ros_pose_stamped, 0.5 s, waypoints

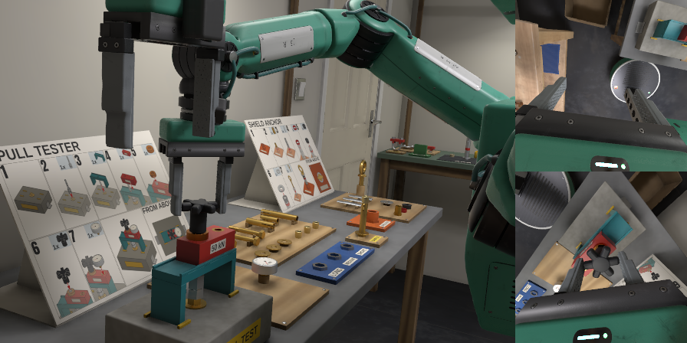R 499 227 211, 0 0 -100, 61 79 0, 55. L 377 475 348, 0 0 -100, 0 -100 0, 110. Camera 83 871 403, 45 -88 -18, -88 -46 6
right_pose: {position: {x: 0.4993, y: 0.2265, z: 0.2108}, orientation: {x: 0.324, y: 0.946, z: 0.002, w: 0.001}}
right_gripper: {position: 0.0552}
left_pose: {position: {x: 0.3769, y: 0.4746, z: 0.3484}, orientation: {x: 1.000, y: 0.000, z: -0.001, w: 0.001}}
left_gripper: {position: 0.1100}

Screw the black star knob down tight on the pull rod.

right_pose: {position: {x: 0.4977, y: 0.2267, z: 0.2108}, orientation: {x: 0.327, y: 0.945, z: 0.001, w: 0.000}}
right_gripper: {position: 0.0732}
left_pose: {position: {x: 0.3763, y: 0.4745, z: 0.3486}, orientation: {x: 1.000, y: 0.001, z: -0.001, w: 0.001}}
